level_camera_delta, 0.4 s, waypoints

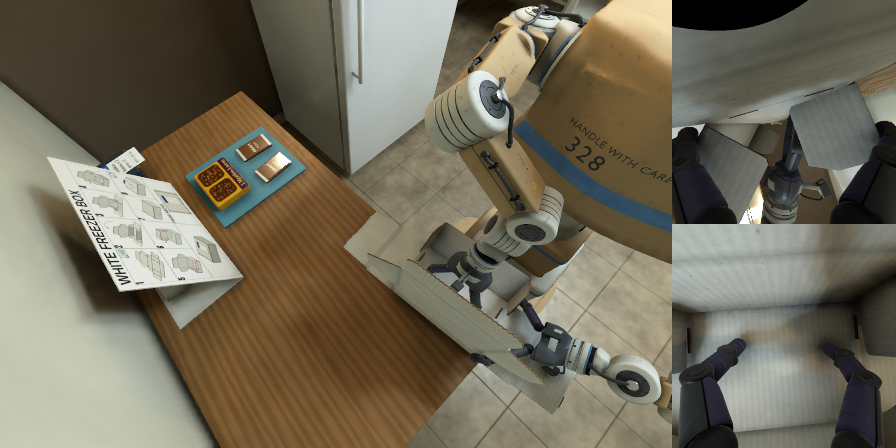R 192 735 168, -34 90 -29, -65 -1 76, 90, tips 0 -53 146, 0 54 147. L 285 728 117, -73 48 50, -65 -24 -72, 126, tips 0 101 126, 0 -101 129. Base. Camera 1574, -7 89 45, 100 8 0

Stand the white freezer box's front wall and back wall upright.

R500506500500499500485t500500500i500494501 L498500502500500500499t500500499i500500500 B500501500
